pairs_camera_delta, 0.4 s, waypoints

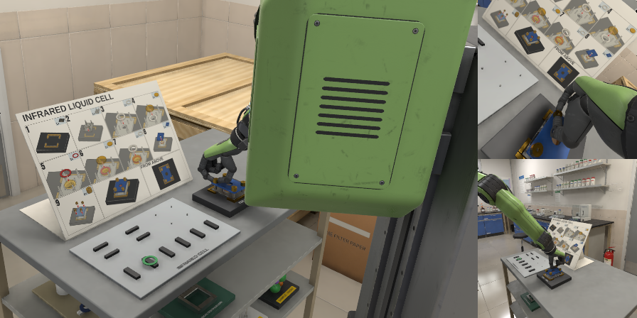R -61 64 1300, -6 91 41, -90 -23 37, 3, tips 16 34 107, 20 58 108, 7 45 69, -10 41 62. Base. Camera 658, 7 -90 -42

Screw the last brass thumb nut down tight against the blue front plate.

position x=+0 y=+0 z=+0 rotation rx=-0.3 ry=-0.2 rz=-0.5 grip=+4 thumb thumb_x=+3 thumb_y=-3 thumb_z=+0 index index_x=-1 index_y=+4 index_z=+0 middle middle_x=+0 middle_y=+0 middle_z=+0 ring ring_x=+0 ring_y=+0 ring_z=+0 | base forward=+0 left=+0 turn_left=+0.0
